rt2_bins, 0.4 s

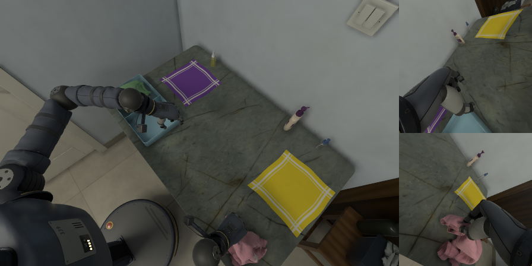R 486 -283 129, 4 -20 -98, 100 8 2, 0, tips 15 37 125, 17 52 126, 6 45 63, -10 43 56, -22 42 51. L 563 155 212, 0 0 -100, -89 46 0, 33, tips 15 -13 124, 15 -80 125, 7 -44 74, -10 -41 66, -21 -39 60. Base. Camera 422 -203 876, 27 34 -90, 76 -65 -2

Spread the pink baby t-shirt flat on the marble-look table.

0 130 140 171 132 119 149 255 128 128 128 128 128 128 128 128 128 128 128 128 128 128 128 128 128 128 128 128 128 167 128 128 128 128 128 128 128 128 128 128 128 128 128 128 128 128 128 128
